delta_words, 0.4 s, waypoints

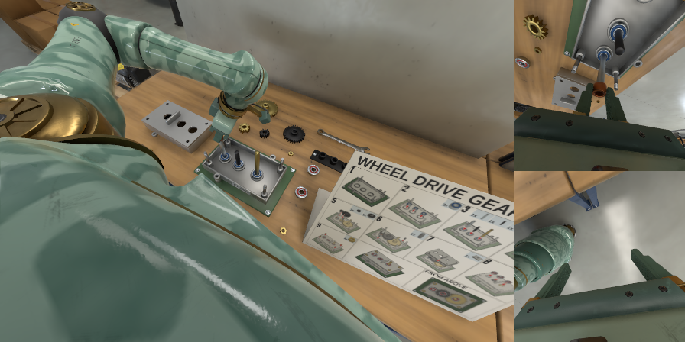R 445 409 -355, 1 100 -1, 77 -1 -64, 110. L -111 389 349, -42 90 13, -28 0 -96, 23. Base. Head 40 60. Camera 538, 0 87 50, 100 0 0

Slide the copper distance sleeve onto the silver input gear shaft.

R right 0 L down 34 near 1 tipaway 0 close 23
